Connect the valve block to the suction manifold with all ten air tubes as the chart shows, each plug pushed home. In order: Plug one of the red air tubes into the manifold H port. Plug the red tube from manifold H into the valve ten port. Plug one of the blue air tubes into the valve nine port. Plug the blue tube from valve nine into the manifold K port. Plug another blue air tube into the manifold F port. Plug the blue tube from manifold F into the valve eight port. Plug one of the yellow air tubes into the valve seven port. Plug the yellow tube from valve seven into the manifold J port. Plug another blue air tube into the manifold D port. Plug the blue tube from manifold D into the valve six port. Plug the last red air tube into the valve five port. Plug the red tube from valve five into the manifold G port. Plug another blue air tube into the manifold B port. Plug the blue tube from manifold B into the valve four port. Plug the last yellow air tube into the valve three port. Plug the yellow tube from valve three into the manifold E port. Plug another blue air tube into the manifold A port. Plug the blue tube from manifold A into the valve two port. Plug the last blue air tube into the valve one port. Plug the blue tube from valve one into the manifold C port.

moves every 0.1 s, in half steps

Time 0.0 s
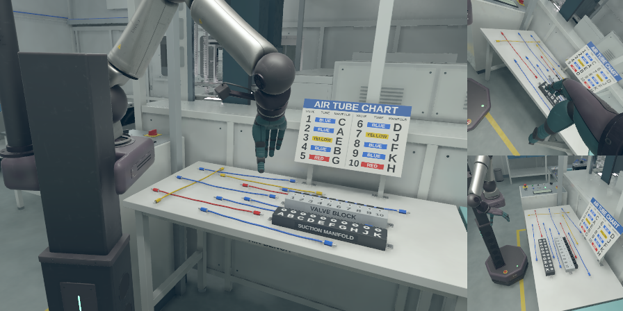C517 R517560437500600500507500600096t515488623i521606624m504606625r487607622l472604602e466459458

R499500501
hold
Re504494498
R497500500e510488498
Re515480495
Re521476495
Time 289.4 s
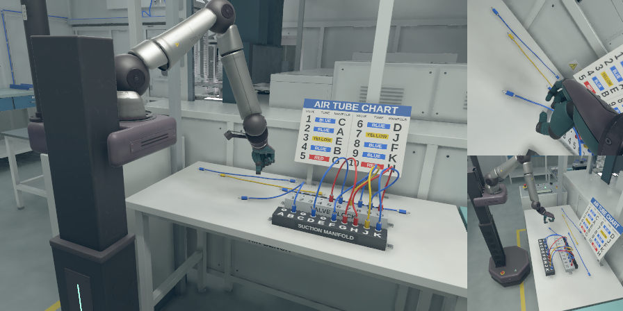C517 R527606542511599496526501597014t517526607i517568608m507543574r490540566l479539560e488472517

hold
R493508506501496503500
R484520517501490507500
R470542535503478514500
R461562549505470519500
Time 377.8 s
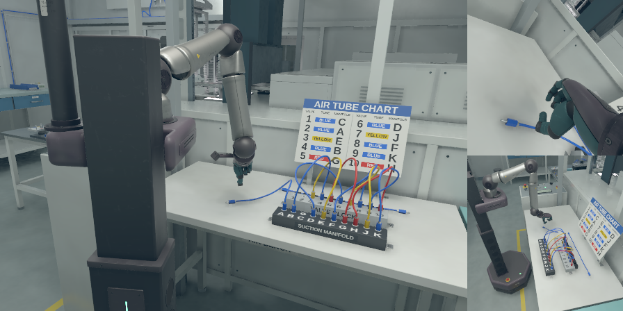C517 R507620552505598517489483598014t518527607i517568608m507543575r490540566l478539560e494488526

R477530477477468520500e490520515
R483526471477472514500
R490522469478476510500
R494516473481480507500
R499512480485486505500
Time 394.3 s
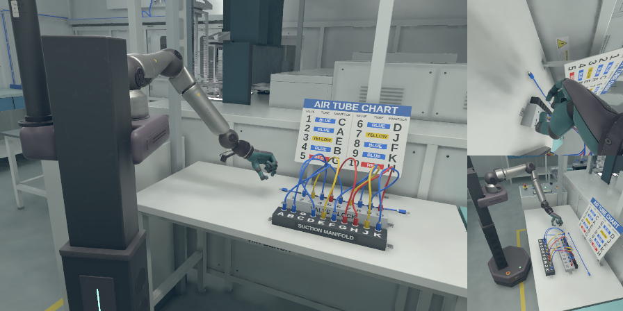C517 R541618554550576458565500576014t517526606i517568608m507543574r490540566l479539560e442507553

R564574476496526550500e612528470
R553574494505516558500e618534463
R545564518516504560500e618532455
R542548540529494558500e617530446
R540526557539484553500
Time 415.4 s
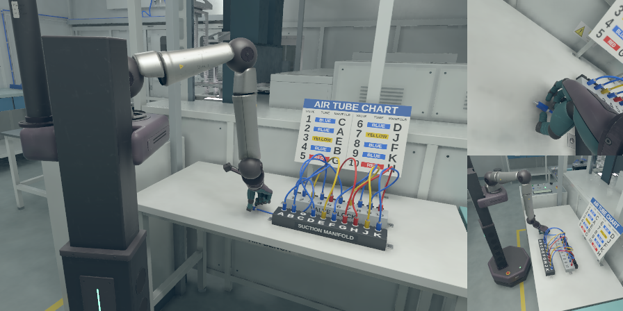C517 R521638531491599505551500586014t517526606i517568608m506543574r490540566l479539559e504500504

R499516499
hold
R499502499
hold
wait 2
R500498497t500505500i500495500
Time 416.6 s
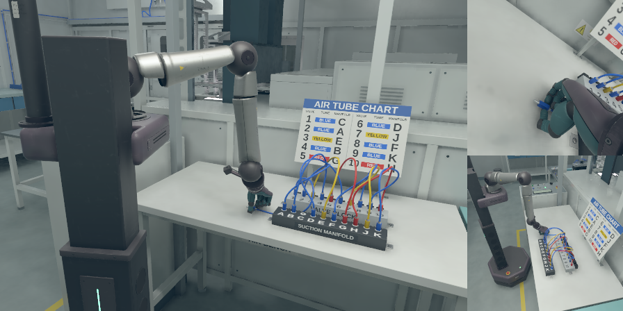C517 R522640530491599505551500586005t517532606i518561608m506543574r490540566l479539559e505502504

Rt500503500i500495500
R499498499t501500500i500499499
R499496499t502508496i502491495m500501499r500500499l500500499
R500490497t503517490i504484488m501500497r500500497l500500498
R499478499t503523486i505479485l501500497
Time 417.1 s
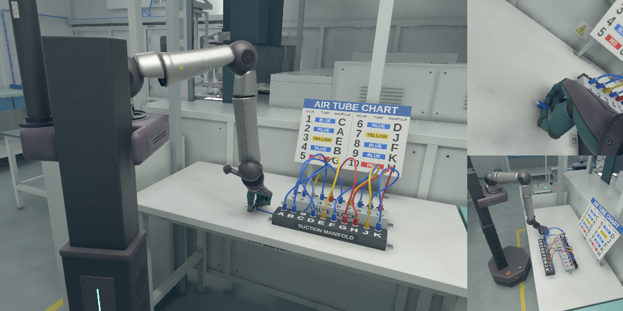C517 R521640530491599505551500586001t518534605i519557607m506543573r490540565l479539558e504501504

R499466499m500500497r500500497
R499462499t502523487i504479486m500500497r500500497l501501497
R499464499i505479486m500500497
R497476497t502522486m500500497r500500497l500500498
Ri505478484m500500497r500500497l500500498
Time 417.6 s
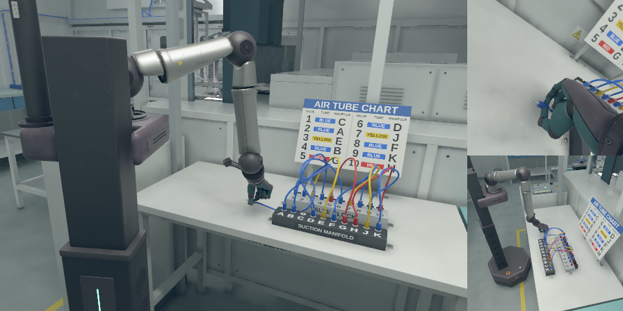C517 R522633530491599505551500586000t518535606i518557608m507543567r491540560l479539554e503495503

hold
Rm500500497r499501498l500501498
hold
R499496499
R499482499499500499500m500501499r500501499l500501499
R503460497497502497500
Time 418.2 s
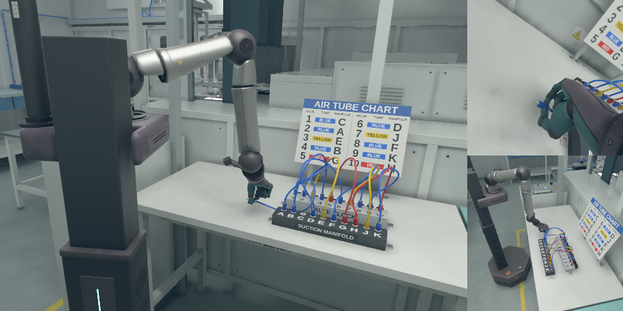C517 R521631530491599505551500586000t518535606i518557608m507544564r490541557l479541552e503494503

R507424493494506492500
R513392488493510486500m500501499r500501499
R520368480489514479500
R528358471483518474500
R536358465477520469500
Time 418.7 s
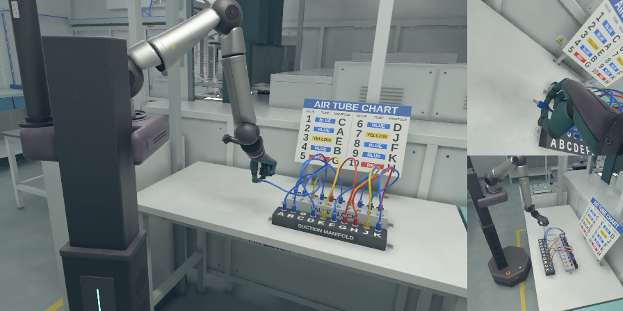C517 R527607526504600497558500581001t518535606i518557608m507545562r490542556l478541551e492473506

R543362458472522465500
R551370446467522462500
R558380434462522458500
R566400419459520459500
R574424408458516457500
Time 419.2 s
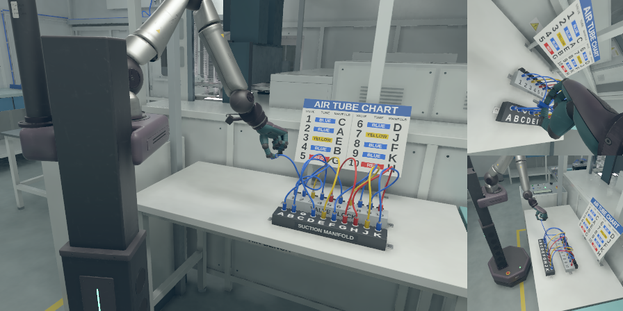C517 R539581512529591470570501571001t518535606i518557608m507545562r490542556l478541551e468456516

R578460393461508460500
R581492387464502463500
R577530386468494467500
R567560391470490471500
R555592405473484473500
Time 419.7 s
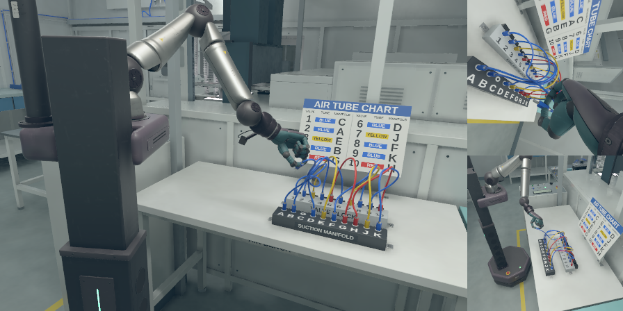C517 R556584489550571451570500572001t518535606i518557608m507545562r490542556l478541551e470474531

R543614424477480474500
R531630447480478477500
R521636470486476480500
R514626502489474485500
R512608526494474489500
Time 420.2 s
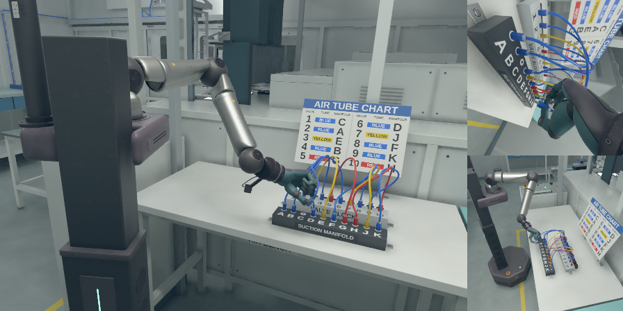C517 R563607480567557452558501581001t518535606i518557608m507545562r490542556l478541551e482514535

R512576550497476495500
R511548560500482497500
R511524563501486499500
R509512562500490500500
R508508558500490500500t503523484i505477483
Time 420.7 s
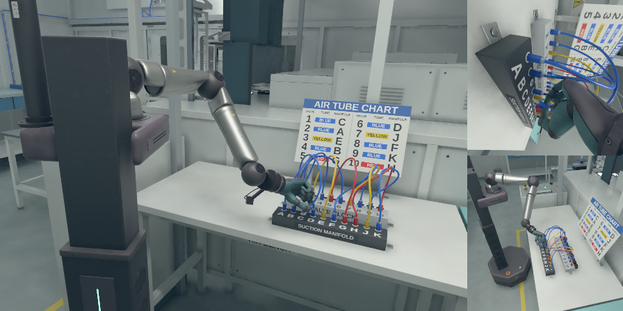C517 R567619494574554461546501589001t518535606i518557608m507545562r490542556l478541551e480524536

R508506555500492500500
R507504543500494500500
R505502531500496500500
R502500515
hold
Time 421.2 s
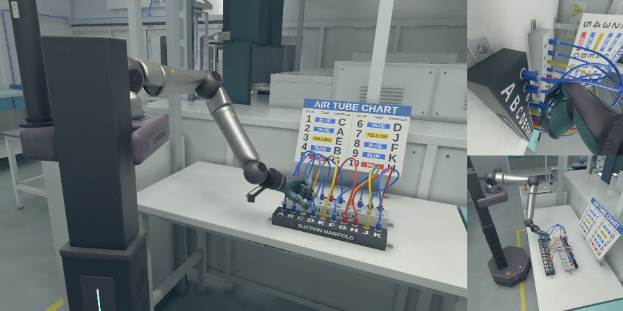C517 R568620502576554464543501590001t518535606i519557608m507545562r490542556l478541551e478524538

hold
hold
R499506499501500499500
R499514499501500496500
R499518499
R497518497
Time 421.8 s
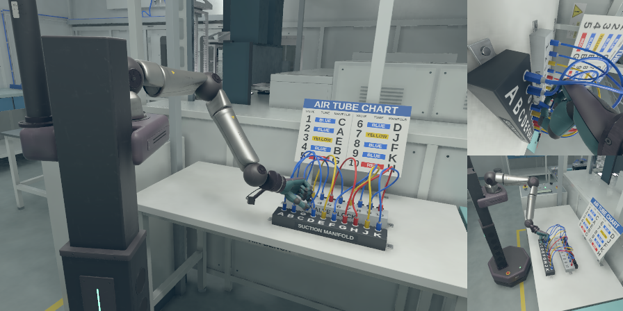C517 R568621502576554464542500591001t518535606i519557608m507545562r490542556l478541551e478527537

R497514497
R494510498
R493508499
R493506499
R492502501503500505500
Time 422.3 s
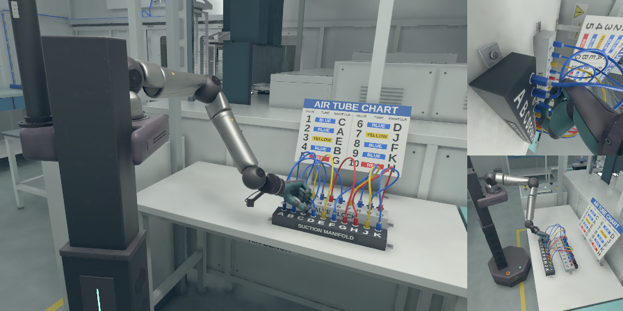C517 R567624503577553464543499590000t517536606i519557608m507545562r490542556l478541551e477528537

R489500501505500512500
R485500502507500517500
R482500503508500518500
R482500503508500518500t504524483i505476482
R480502504510500519500
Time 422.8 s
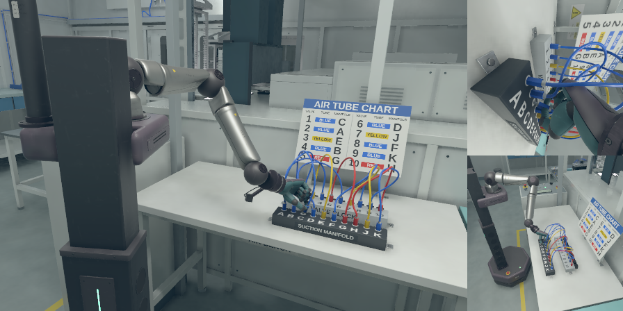C517 R566623503571563467543499590001t516536607i519557609m507545562r490542556l478541551e480522536

R480504504508500521500
R478504504508500518500t506525482i506474480
R482506503502500507500
R487508499497500497500
R489510498495500493500
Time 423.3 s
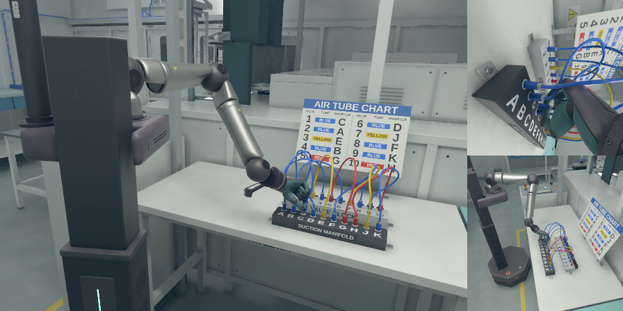C517 R564624504566569470543499590000t514536607i518558610m507545562r490542556l478541551e482518535

hold
hold
hold
hold
hold
R489508498501500496500
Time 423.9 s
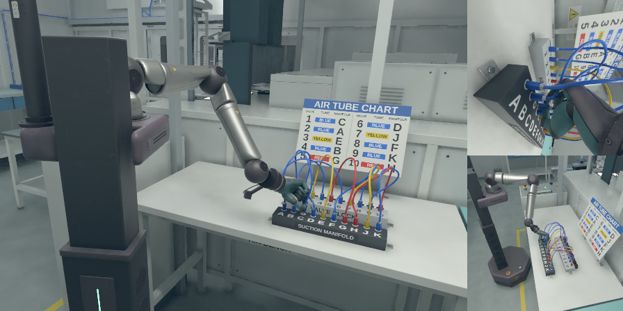C517 R564624504568567469543498590000t514536607i518558610m507545562r490542556l478541551e481520535

R489512498505500486500
R489516498508500475500
R489518498509500468500
R491516498510500474500
R493518499509500484500
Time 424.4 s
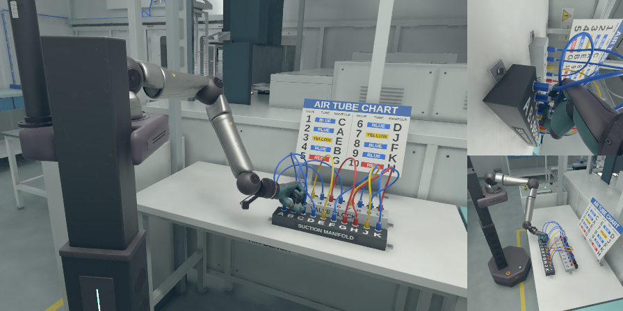C517 R563625504578556473542485590001t513536607i518558610m507545562r490542556l478541551e479529536

R496518499
R497518500497500497500
R496520502493500496500
R495522503491500489500
R493520502498500485500
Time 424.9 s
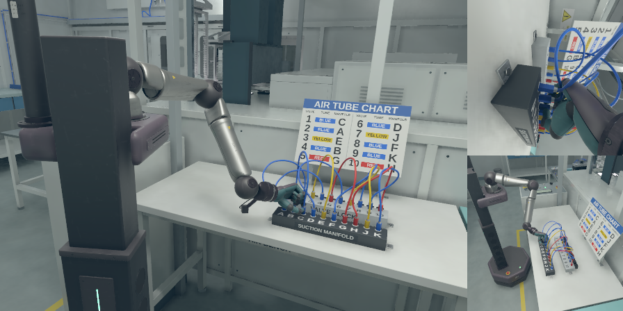C517 R563626504581551472541485590000t513536607i518558610m507545562r490542556l478541551e478532536

R493518499505500486500
R496518496511500491500
R497520495513500501500
R498520496509500505500
R499522499498500506500
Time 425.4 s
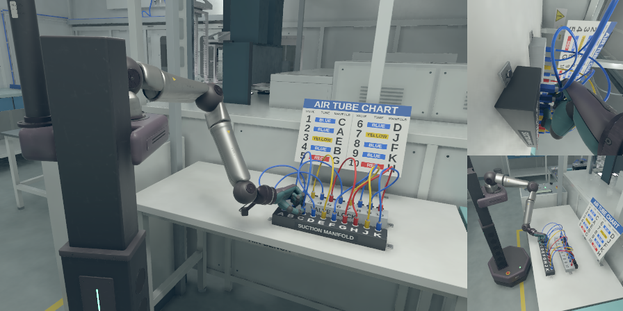C517 R563627504582552476540477588000t512536606i518558610m507545562r490542556l478541551e479535534

R497522500492500503500
hold
R497520500494500500500
hold
hold
R500504500
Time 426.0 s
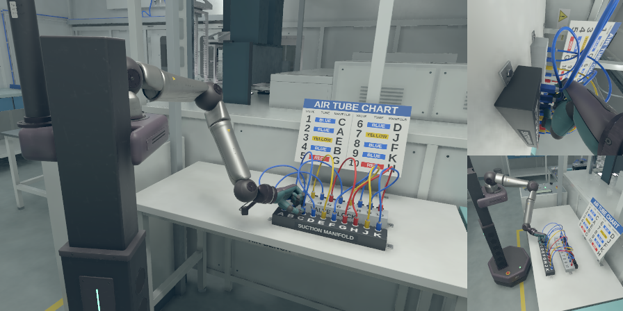C517 R563627504581552475541480589000t511536606i518558610m507545562r490542556l478541551e479534535

R499506499
R499502499
R497498497
hold
hold
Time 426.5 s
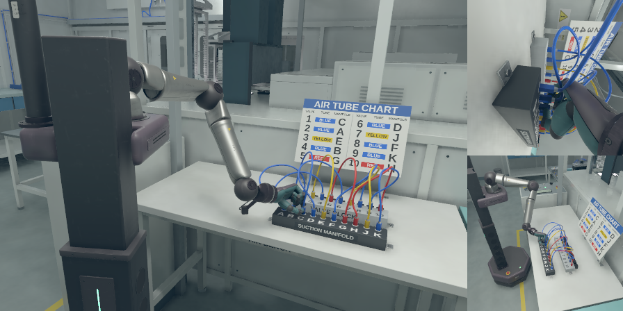C517 R563626504581553474541481589000t513536607i518557610m507545562r490542556l478541551e479533535

hold
hold
R499502499t507516491i504483487m500499504r500499502l500499501
Rt505503498i500498495m500499508r500499503l500499503
R497504497t504494500i499507498m500501508r500500506l500499505
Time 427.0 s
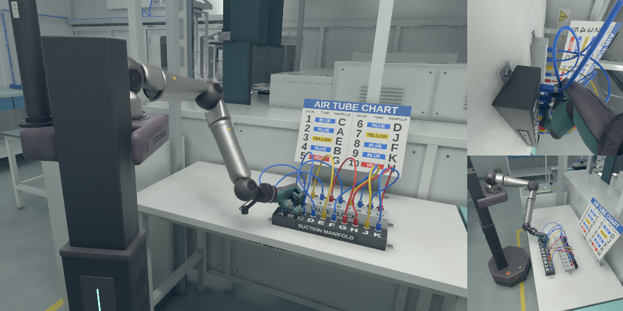C517 R563626504581552474541481589000t513535607i518558610m507544566r490541558l478540552e479533535

R496504499t505493500i499508498m500500508r500499505l500499505
R496502499t503493500i499507499m500499504l500499503
R492496501t501497500i500503500m500499503r500500502
R486490501i500499500r500500502l501500502
R479484500t500501500i500499500
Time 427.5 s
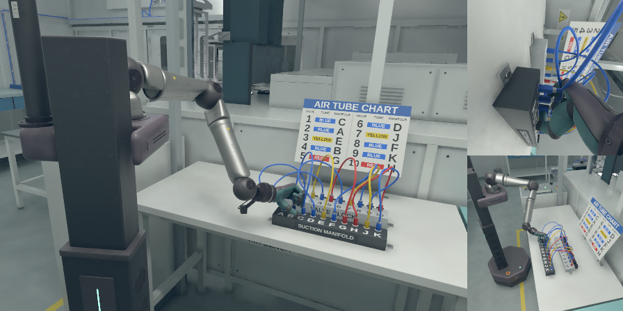C517 R562626504581552474541481589011t518528607i518566608m507544574r490541564l478539557e478533536

R473480492i500499500r500500502
R469482475500498497500r500500502l500500501
R468484458500496497500
R471488439499492499500
R472488429500490500500
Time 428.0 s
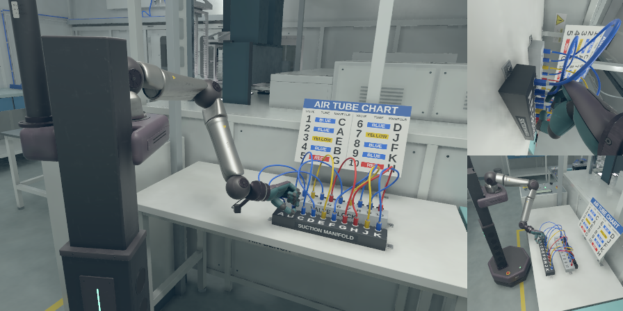C517 R556622499582552475539481590010t518529607i517565608m507544574r490541566l478539559e477533536

R474492429500490500500
R475494435500490500500
R480494453i500498500
R488494468i500499500
R493496483
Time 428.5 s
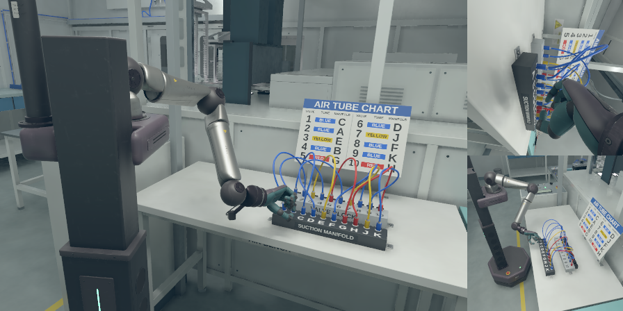C517 R552621487583552480534481592009t518529607i518564608m507544574r490541566l478539559e481538532

R497498492500498500500
hold
hold
R499500499
hold
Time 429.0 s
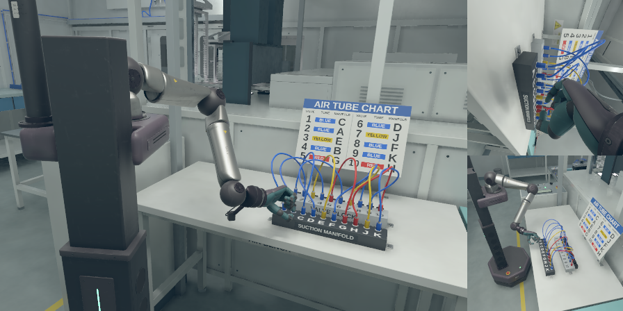C517 R552621486583552481533481593009t518529607i518564608m507544574r490541566l478539559e481538532

hold
R499500499
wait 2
R499500499t499497500i499503500
hold
Ri500503500
hold
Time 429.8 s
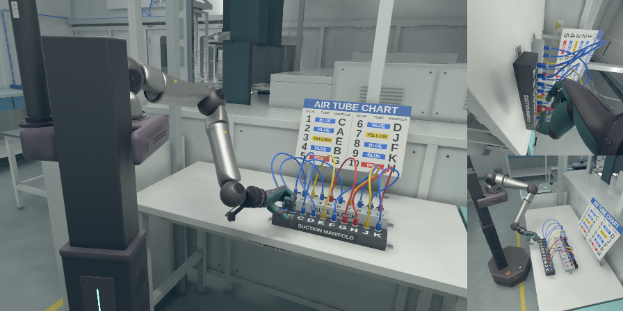C517 R552621486583552481533481593013t517527607i517567608m507544574r490541566l478539559e481539532

R499492501501502501500
R497478503502506504500
R495450509504514511500
R491416513505522518500
R488386519509530526500
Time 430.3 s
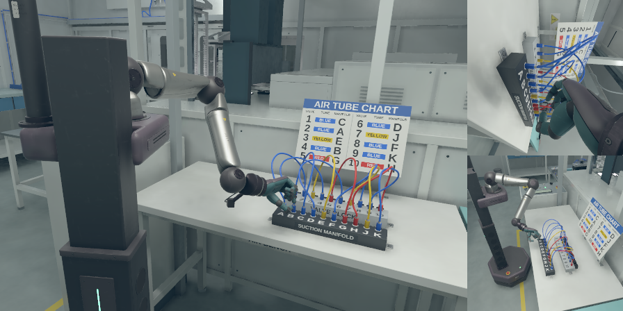C517 R551614488579557476540482590014t517527607i517568608m507544574r490541566l478539559e480529535

R486370522509534532500
R480366525511530533500
R475372528513524530500
R469382529516516527500
R468394530518510524500
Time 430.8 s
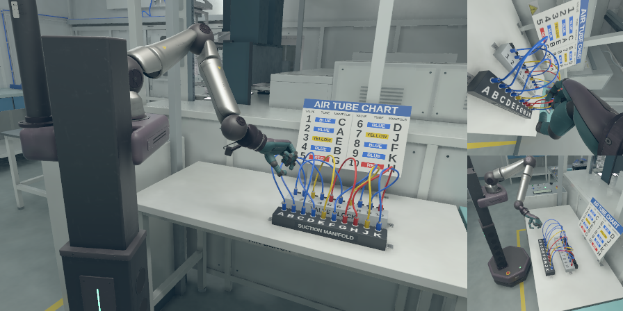C517 R546588493559575468560486578014t517527607i517568608m507544574r490541566l478539559e471488538

R469412529517504520500
R476436521512500513500
R485462514508500509500
R493482505504500504500
hold
